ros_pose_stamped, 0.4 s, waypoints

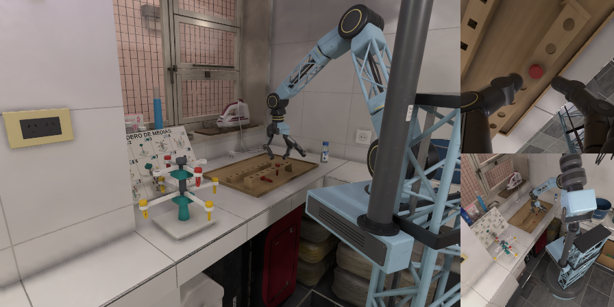R 681 35 124, -4 -5 -100, -52 -85 6, 38, tips 0 -32 176, 30 125 157, 0 29 178, -30 124 157. Base. Camera -460 728 503, 90 -34 -27, -35 -94 1
pose: {position: {x: 0.6806, y: 0.0349, z: 0.1238}, orientation: {x: 0.963, y: -0.268, z: -0.011, w: 0.029}}
gripper: {position: 0.0378}
thumb: {thumb_x: 0.0000, thumb_y: -0.0319, thumb_z: 0.1761}
index: {index_x: 0.0303, index_y: 0.1246, index_z: 0.1571}
middle: {middle_x: 0.0000, middle_y: 0.0293, middle_z: 0.1780}
ring: {ring_x: -0.0303, ring_y: 0.1242, ring_z: 0.1569}
base: {forward: 0.0000, left: 0.0000, turn_left: 0.000}

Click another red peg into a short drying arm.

pose: {position: {x: 0.6804, y: 0.0339, z: 0.1196}, orientation: {x: 0.963, y: -0.269, z: -0.009, w: 0.032}}
gripper: {position: 0.0385}
thumb: {thumb_x: 0.0000, thumb_y: -0.0320, thumb_z: 0.1760}
index: {index_x: 0.0303, index_y: 0.1238, index_z: 0.1577}
middle: {middle_x: 0.0000, middle_y: 0.0297, middle_z: 0.1780}
ring: {ring_x: -0.0303, ring_y: 0.1240, ring_z: 0.1572}
